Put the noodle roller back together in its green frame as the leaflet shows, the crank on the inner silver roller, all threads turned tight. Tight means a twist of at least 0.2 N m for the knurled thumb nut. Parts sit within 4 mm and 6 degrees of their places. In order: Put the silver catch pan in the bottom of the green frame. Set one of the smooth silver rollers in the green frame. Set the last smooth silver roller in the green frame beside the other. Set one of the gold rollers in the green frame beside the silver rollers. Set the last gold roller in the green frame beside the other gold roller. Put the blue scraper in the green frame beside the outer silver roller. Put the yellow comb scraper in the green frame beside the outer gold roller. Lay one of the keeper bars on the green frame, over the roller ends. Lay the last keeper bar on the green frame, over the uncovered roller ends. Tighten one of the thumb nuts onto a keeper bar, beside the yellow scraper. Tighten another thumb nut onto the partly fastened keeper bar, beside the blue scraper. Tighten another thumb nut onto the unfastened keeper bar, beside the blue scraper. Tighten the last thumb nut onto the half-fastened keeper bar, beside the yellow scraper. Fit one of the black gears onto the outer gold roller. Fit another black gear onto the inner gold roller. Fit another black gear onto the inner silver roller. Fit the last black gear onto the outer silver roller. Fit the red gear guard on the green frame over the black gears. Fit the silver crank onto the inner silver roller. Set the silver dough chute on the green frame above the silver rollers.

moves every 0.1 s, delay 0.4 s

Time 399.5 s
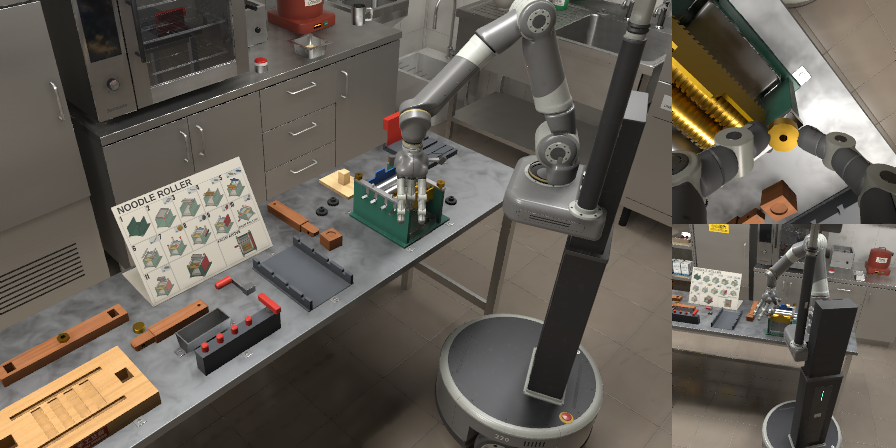C536 R558773656500600500491500400020t500477675i530608670m500520677r470606671e630637668

R501499500500550500500t500510497i500497502m500486495
R501499499500550500500i500500499
R501499499500550500500i500498501r500498500
R501499499500549500500i500498501m500486495
R501500499500549500500i500496502m500487496r500498501
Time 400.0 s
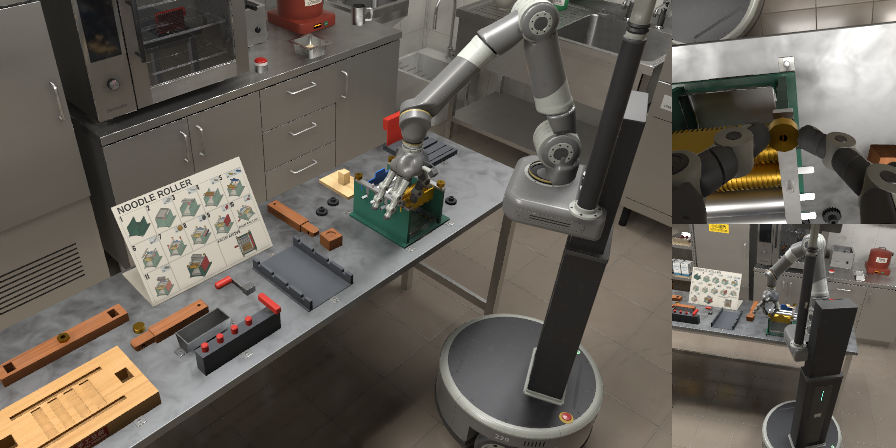C536 R558773656500600500413500451021t500476675i530602673m500520677r470601674e631637665

R500500499499550500500t500509497r500496502
R500499499499550500500t500508497m500488496
R500499499500550499500i500498501r500497501
R500500499500550499500t500504499i500499500m500494498r500501500
R500500499500550500500t500501500i500501500m500499500r500503499
